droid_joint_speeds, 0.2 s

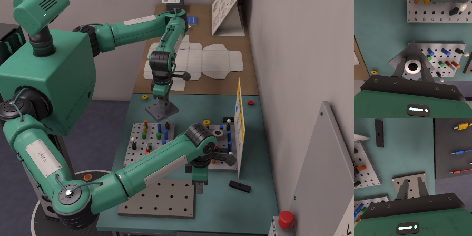R joints 87 40 -81 87 -93 97 -144, 662 -243 974, 0 0 -100, 18 -98 0, 25. L joints 93 35 -85 122 95 -95 87, 451 99 993, 0 1 -100, 0 -100 -1, 41. Torso joints 593. Camera 790 -939 1886, -20 72 -66, 97 24 -3

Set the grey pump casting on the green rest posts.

[0.00, 0.00, 0.00, 0.00, 0.00, 0.00, 0.00, 0.77, 0.02, -0.48, -0.03, -0.15, 0.04, 0.05, 1.89, 0.71, 0.000]
